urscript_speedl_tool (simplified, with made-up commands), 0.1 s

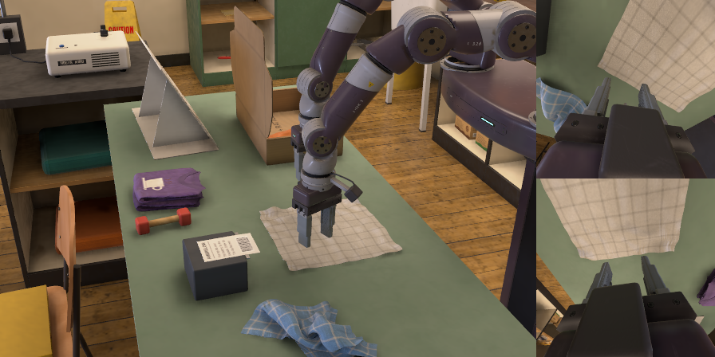R 99 711 1378, 0 100 1, -94 1 -33, 54. L 93 743 1157, -1 100 -1, 78 1 62, 52. Base. Camera 815, 0 47 89, 100 1 0

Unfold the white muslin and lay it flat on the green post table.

right: speedl(in_tool([0.002, -0.031, 0.011, 0.01, 0.00, -0.26]), a=5)
right: rq_move(108)
left: speedl(in_tool([-0.003, 0.011, -0.010, 0.00, 0.00, 0.10]), a=5)
left: rq_move(115)
set_base([0.000, 0.000, 0.00])
